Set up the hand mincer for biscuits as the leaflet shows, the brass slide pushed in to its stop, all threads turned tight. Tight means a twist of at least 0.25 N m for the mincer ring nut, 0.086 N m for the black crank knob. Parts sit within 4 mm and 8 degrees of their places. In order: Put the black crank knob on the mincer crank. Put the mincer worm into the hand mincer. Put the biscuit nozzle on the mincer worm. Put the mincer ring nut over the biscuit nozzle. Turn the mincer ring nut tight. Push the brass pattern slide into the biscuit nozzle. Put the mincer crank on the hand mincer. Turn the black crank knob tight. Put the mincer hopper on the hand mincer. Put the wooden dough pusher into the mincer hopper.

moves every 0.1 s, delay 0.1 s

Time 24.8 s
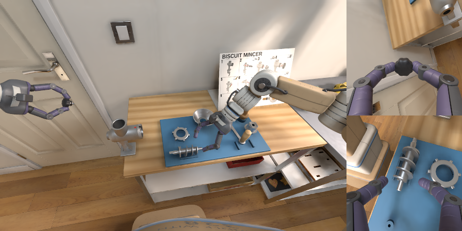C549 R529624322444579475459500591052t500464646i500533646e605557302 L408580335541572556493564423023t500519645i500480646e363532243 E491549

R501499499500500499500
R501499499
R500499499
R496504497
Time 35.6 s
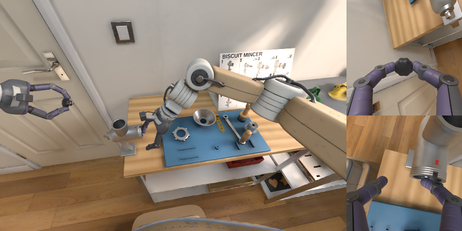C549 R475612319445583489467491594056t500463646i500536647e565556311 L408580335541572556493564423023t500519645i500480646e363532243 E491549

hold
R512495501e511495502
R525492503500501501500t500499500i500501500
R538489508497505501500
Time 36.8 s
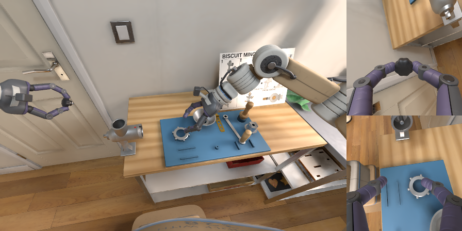C549 R516601331436577495503509600058t500462646i500537647e601554305 L408580335541572556493564424023t500519645i500480646e362532243 E491549

R554498512495512500500e532492481
R554500511496511499500e529490481
R553502509497510498500
R554505508498510497500
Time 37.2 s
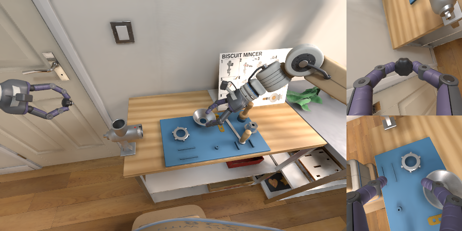C549 R535601336436577500517515597058t500462646i500537647e615552296 L408580335541572556492564424023t500519645i500480646e362532243 E491549

R554507508499509497500
R553509507500508497500
R553510507501508496500
R552512506502507495500
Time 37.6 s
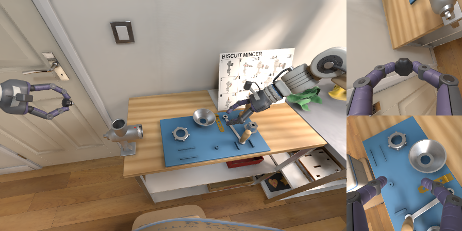C549 R560605340440579507532516593058t500462646i500537647e625549288 L408580335541572556492564424023t500519645i500480646e362533243 E491549

R552514505503506495500
R551516503504505495500
R551517503504505495500
R550518503505504495500
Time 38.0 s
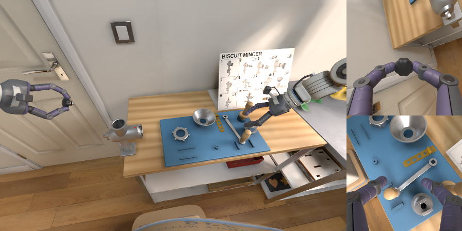C549 R582611343446583516541509591058t500462646i500537647e630548280 L408580335541572556492564424023t500519645i500480646e362533243 E491549

R545517502506504495500
R536514501505503496500
R525509500503502497500
R513504500502501498500
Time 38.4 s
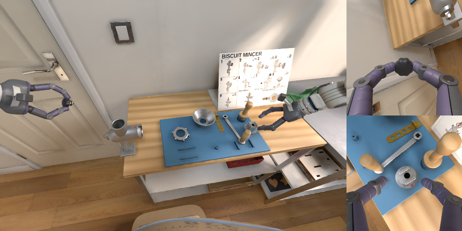C549 R599618344451584523545501589058t500462646i500537647e633547275 L408580335541572556492564424023t500519645i500480646e362533243 E491549

R504501499
hold
hold
hold
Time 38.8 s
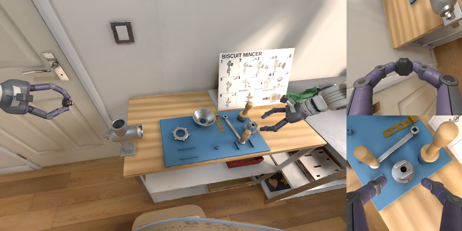C549 R601619345453584525545500589058t500462646i500537647e634547274 L408580335541572556492564423023t500519645i500480646e362533243 E491549

hold
R499498499
R498498499
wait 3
R495506500500502500500
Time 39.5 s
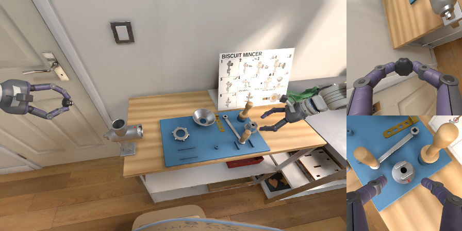C549 R601619345453584525545499589058t500462646i500537647e634547274 L408580335541572556492564423023t500519645i500480646e362533243 E491549

R490513502500503500500
R488517503500503500500
R489517504500502500500t500505500i500495500
R490516503500501500500
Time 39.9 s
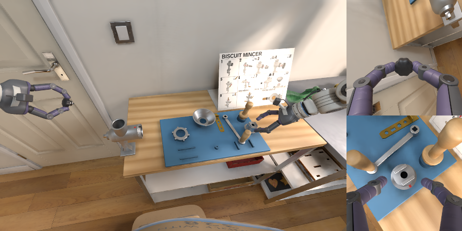C549 R597625346453585526549500587058t500463646i500537647e633550275 L408580335541572556492564423023t500519645i500480646e362533243 E491549

R492513503t500505500i500495500e495504508
R495507501t500505500i500495500e497501505
Rt500505500i500495500e498501503
Rt500505500i500495500
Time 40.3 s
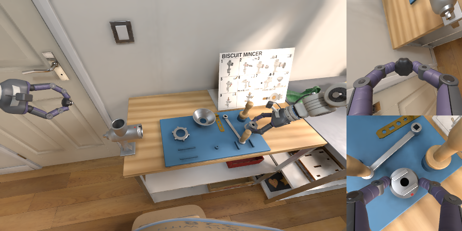C549 R594629347453585526549500587045t500469646i500531647e631551277 L408580335541572556492564423023t500519645i500480646e362532243 E491549

Rt500505500i500495500
R500499499t500505500i500495500
Rt500505499i500492498
Rt500514495i500477492
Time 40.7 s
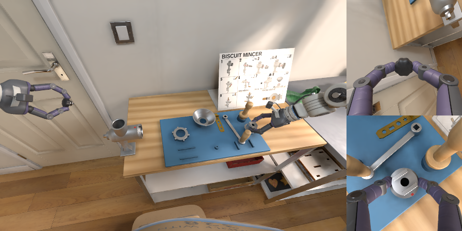C549 R595630347454585526549500587038t500473646i500528647e631552277 L408580335541572556492564423023t500519645i500480646e362533243 E491549

Rt500523491i500465485
Rt500525490i500463483
R500496499t500525490i500462483
R500486499t500525490
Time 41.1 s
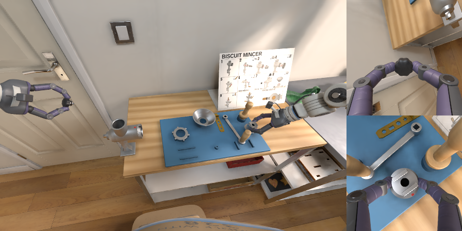C549 R595630347454585526549500587035t500475645i500526646e631552277 L408580335541572556492564423023t500519645i500480646e362532243 E491549

R500475499
R500472498
R499474499
R499483499
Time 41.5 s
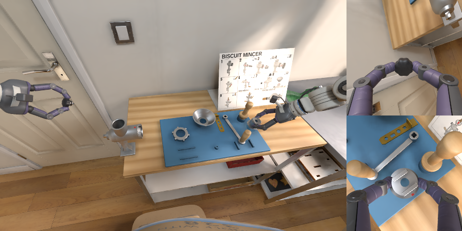C549 R595621347454585526549500587035t500475645i500526646e633549276 L408580335541572556492564424023t500519645i500480646e362532243 E491549

hold
hold
hold
R488496499504491500500
R475493500509480501500
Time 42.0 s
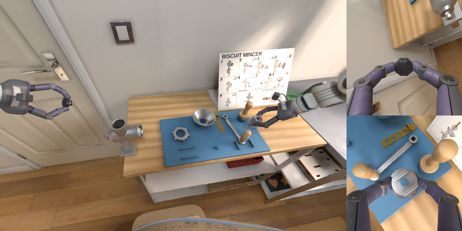C549 R595618347454585526549500587035t500475645i500526646e633548276 L408580335541572556492564423023t500519645i500480646e362532243 E491549

R461490501515469501500
R454489500518463502500
R449489499521460503500
R448489498523459504500
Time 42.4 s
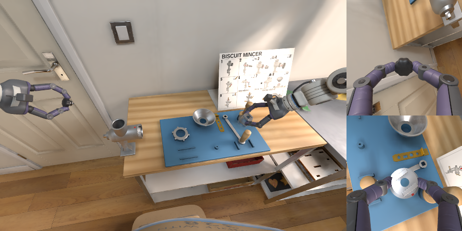C549 R580615348443579521512483598035t500475645i500526646e630549280 L408580335541572556492564423023t500519645i500480646e362532243 E491549

R447491496525459504500
R447492495526460505500
R447493494527461506500
R447494493528462507500e478502524
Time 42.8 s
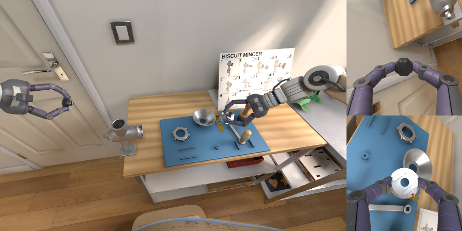C549 R558612347430570509461451578034t500475645i500526646e624552288 L408580335541572556492564423023t500519645i500480646e362532243 E491549

R447495492528463508500
R448495491528464509500
R447497490528465510500
R446498489528465511500
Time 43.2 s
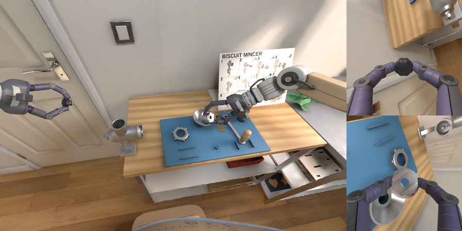C549 R536610343421561495440424525034t500475645i500526646e614553296 L408580335541572556492564423023t500519645i500480646e362532243 E491549

R448499488528467512500
R447499488528468514500
R449500486526470515500
R449501485526470515500
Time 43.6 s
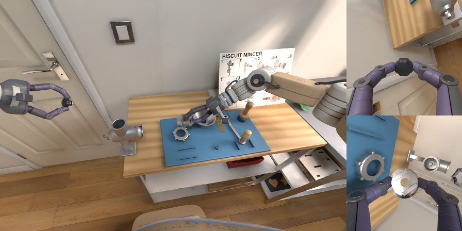C549 R514610339417552478457417466034t500475645i500526646e599554306 L408580335541572556492564423023t500519645i500480646e362532243 E491549

R450502485525472516500
R454501486522474516500
R463501488518479513500
R474500491513486509500
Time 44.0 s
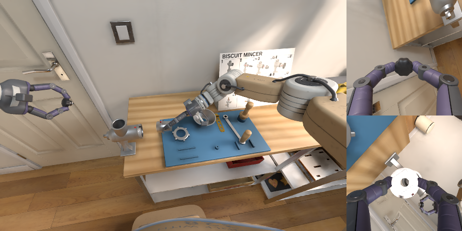C549 R493611333419544460497430429034t500475645i500526646e577554312 L408580335541572556493564423023t500519645i500480646e363532243 E491549

R488499495507493505500
hold
hold
hold
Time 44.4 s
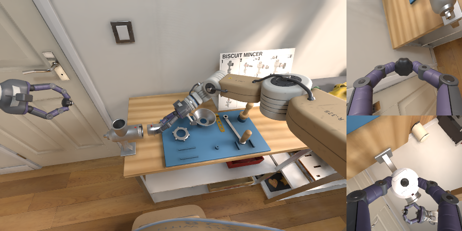C549 R486611330422542454513440421034t500475645i500526646e568554312 L408580335541572556493564423023t500519645i500480646e363532243 E491549

hold
hold
R502499498
R503499497
hold
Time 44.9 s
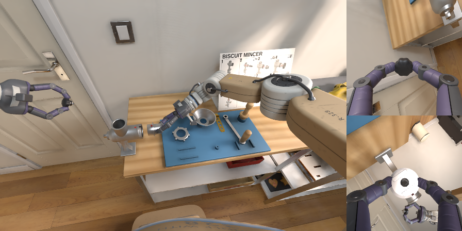C549 R486611331422542455513439421034t500475645i500526646e568554312 L408580335541572556493564424023t500519645i500480646e363532243 E491549

hold
hold
R498498498
R492497497499500501500
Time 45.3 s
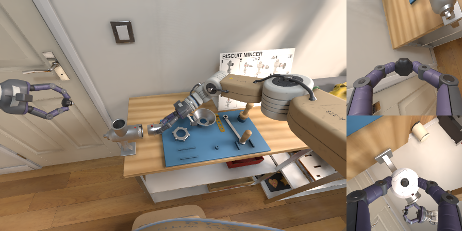C549 R486611330421542455513439421034t500475645i500526646e569554312 L408580335541572556493564424023t500519645i500480646e363532243 E491549

R488497496
R487497496
R488498496500501500500
R489498496
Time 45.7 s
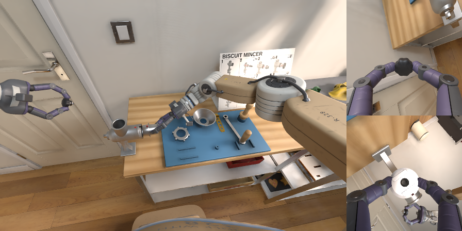C549 R482611330421541454513439422034t500475645i500526646e565554312 L408580335541572556493564424023t500519645i500480646e363532243 E491549

R491498496
R492498497
R493499497
R494499497
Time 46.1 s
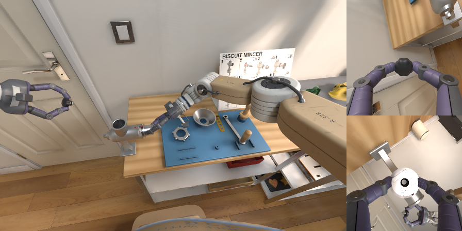C549 R477611329421541455513439422034t500475645i500526646e562555311 L408580335541572556493564424023t500519645i500480646e363532243 E491549

R496498497
hold
R500498498
hold
